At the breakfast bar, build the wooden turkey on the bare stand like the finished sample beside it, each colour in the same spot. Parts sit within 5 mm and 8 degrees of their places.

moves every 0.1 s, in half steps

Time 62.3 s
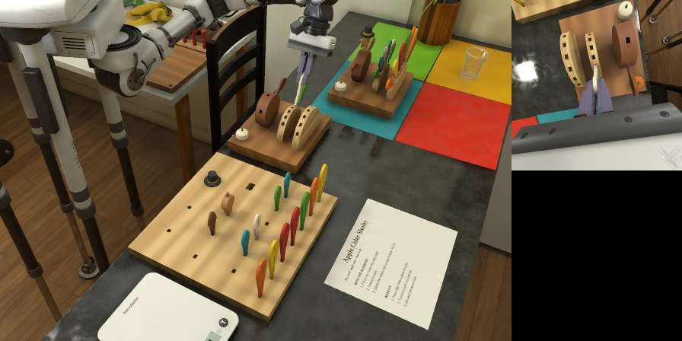C544 R532676519482593468413500549005e472650587

R497508495
R497510497
R497510497
R497508497
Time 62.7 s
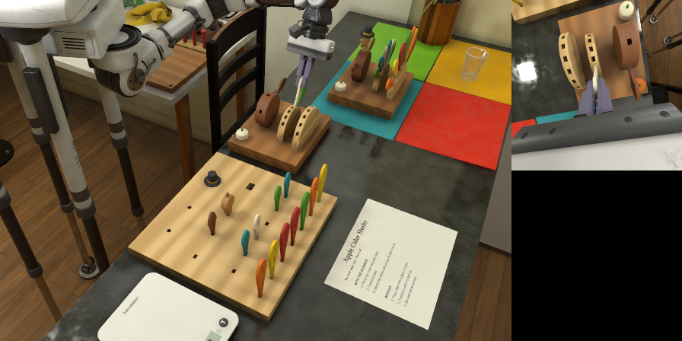C544 R531678518482593468413500549005e472651588

R499508494
R499510494
R499510494
R497510497
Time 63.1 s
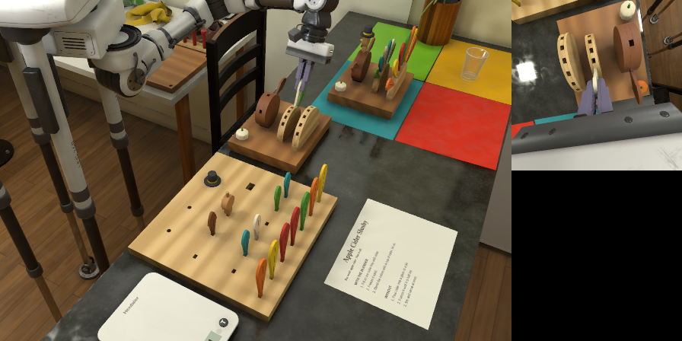C544 R531680517482593468413500549005e472652588

R497506497
hold
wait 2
R500500500500500500517
hold
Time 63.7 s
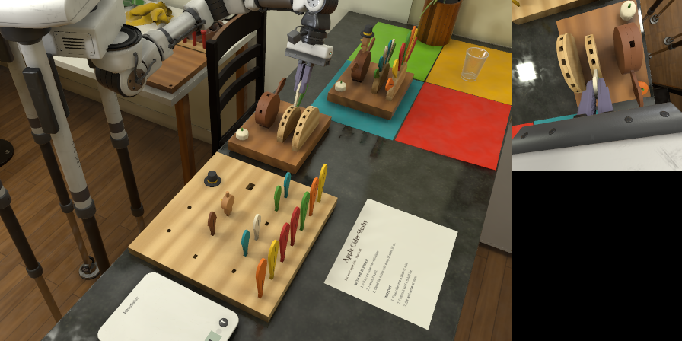C544 R530681516482593468413500549005e472652588

hold
hold
hold
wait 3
R500488498
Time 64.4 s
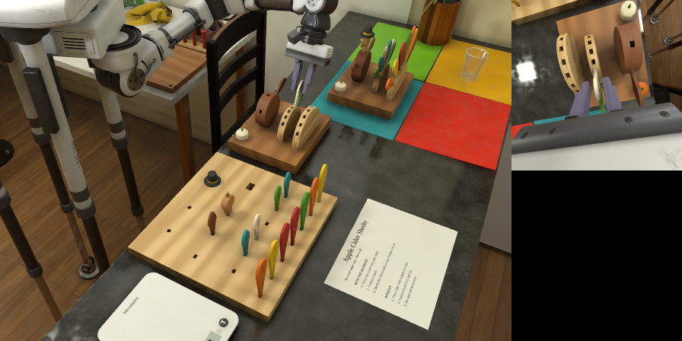C544 R530681516482593468413500549022e472652588

R497474488
R487466462
R474466432500500500504
R467474411501500498500
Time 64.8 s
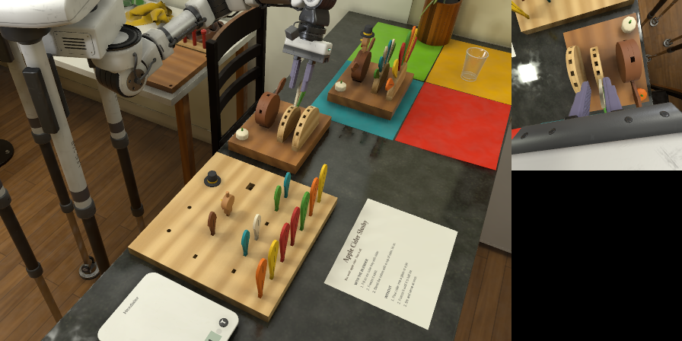C544 R527675509482593468413500548022e474649585

R466482401e522468464
R468488399505500497500
R468494401509500496500
R470500400513500493500
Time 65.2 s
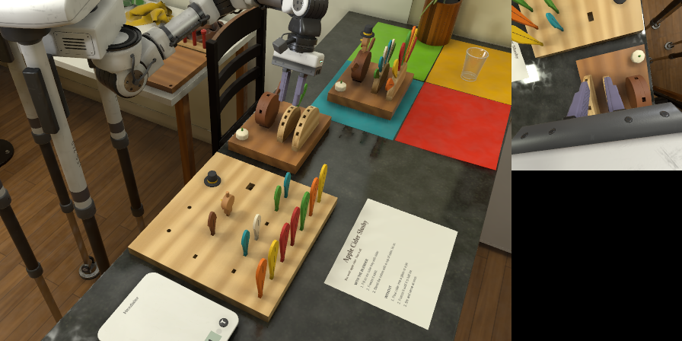C544 R520672488485595472413500549026e479642576

R472502400515500492500e539476431
R472504400516500490500e545486421
R474506399516500490500e549496412
R474508399516500490500e547498405
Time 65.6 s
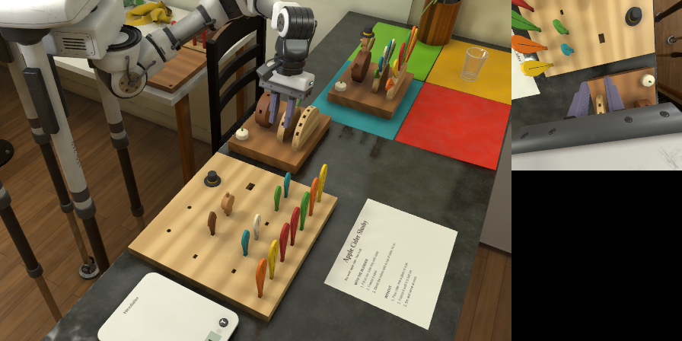C544 R514673467491598483413501549026e488638560

R475510401516500490500
R476510401516500490500
R475512401516500490500e527496387
R474512399516500490500e523506381
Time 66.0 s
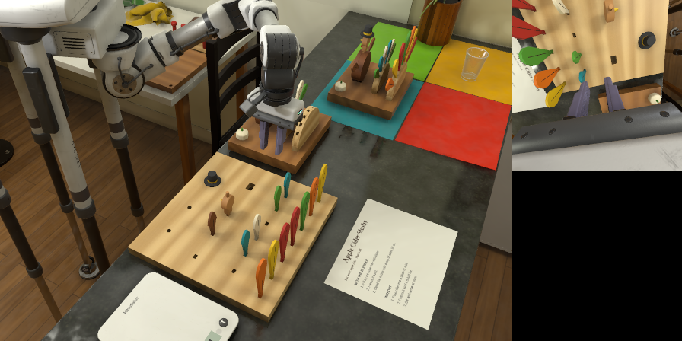C544 R508675447498600495413501549026e494635537

R476514399515500492500
R476514399513500493500
R472516400511500493500
R472518400507500494500
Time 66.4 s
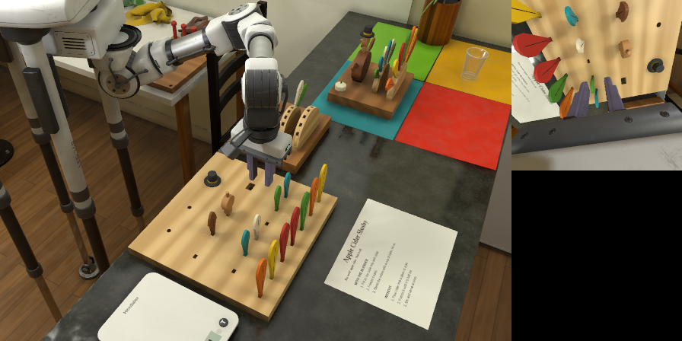C544 R503678426503600505413501549026e495635512

R472520400
R474526409
R478530423
R484528450
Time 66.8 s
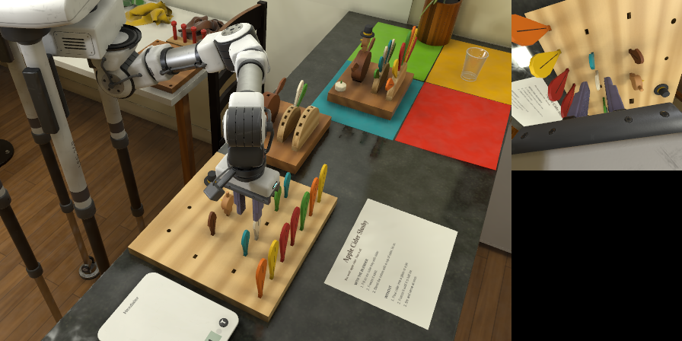C544 R497683407504600506413501548026e491638492

R492524475
R498514492
hold
hold
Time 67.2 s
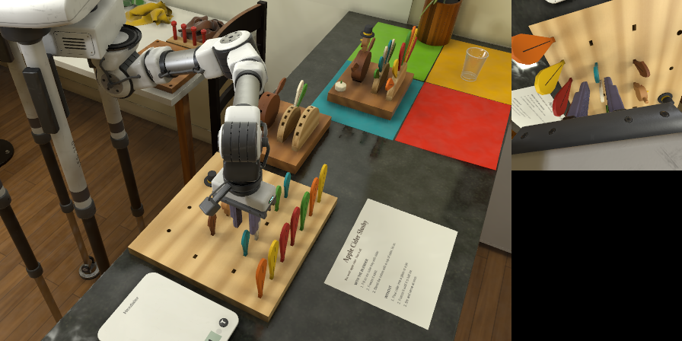C544 R496686403504600506413501549026e491640490

hold
R500512502
R500524502
R500538502
R500542500
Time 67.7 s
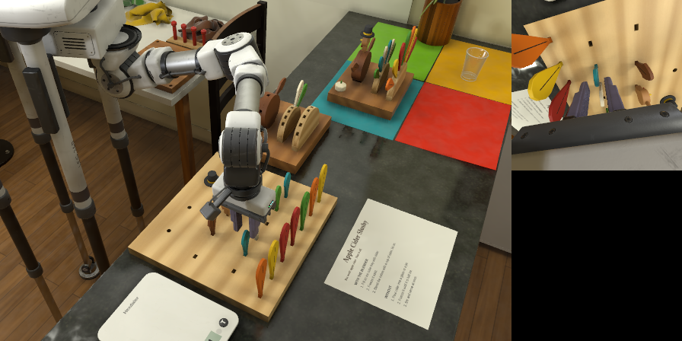C544 R496690404504600506413501549026e492642490

R500538500
R498528500
R498514500
R500504500
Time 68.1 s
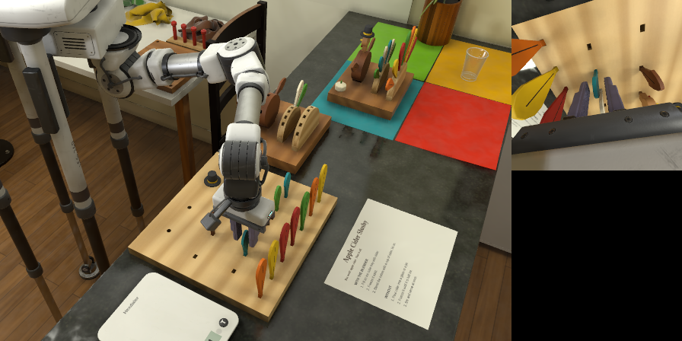C544 R496696404504600506413501549026e493644491

hold
R500500500500500502474
hold
hold
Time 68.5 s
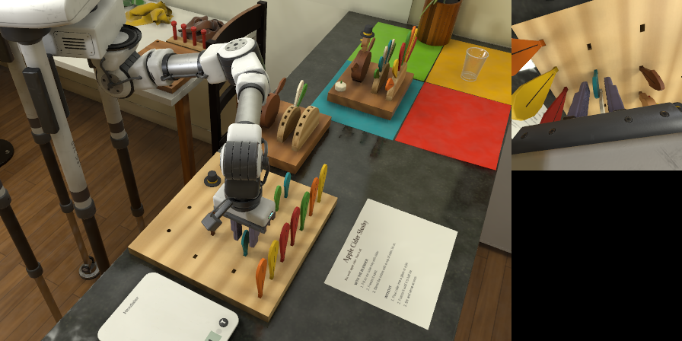C544 R496696404504600506413500548020e493645491

hold
hold
hold
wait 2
R500486500
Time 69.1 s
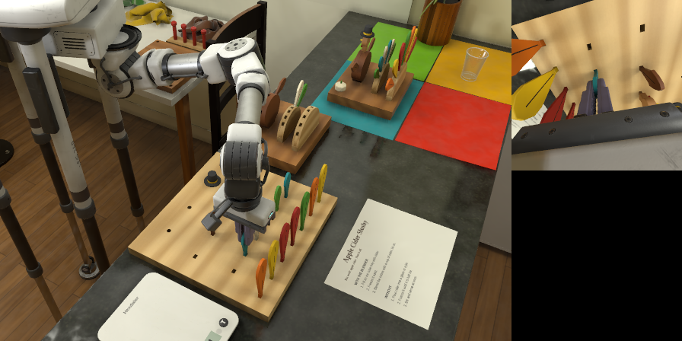C544 R496696404504600506413500549005e493644491

R500472502
R496458511
R492450527
R489450558498500500500
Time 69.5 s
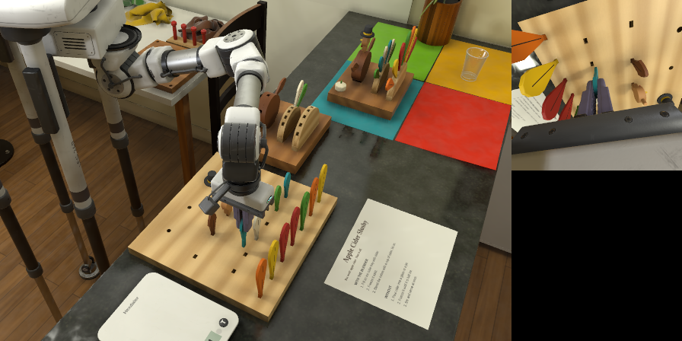C544 R495687407504600505413501549005e492641493

R491454584
R499462601497500503500
R508466605497500503500
R517470605497500503500
